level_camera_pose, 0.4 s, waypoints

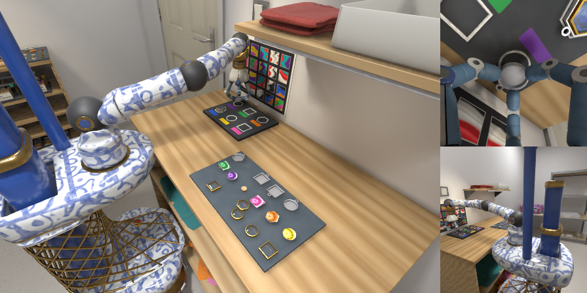R 76 512 1001, 0 100 0, -80 0 60, 32, tips 0 -25 132, 21 11 133, -20 11 133. Base. Camera 556, -1 63 78, 100 2 0
R519628500500600500420500560032t500500500i500500500m500500500 B500500500

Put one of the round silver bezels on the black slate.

R519632500499600501420499560017t500504498i493497497m507497496
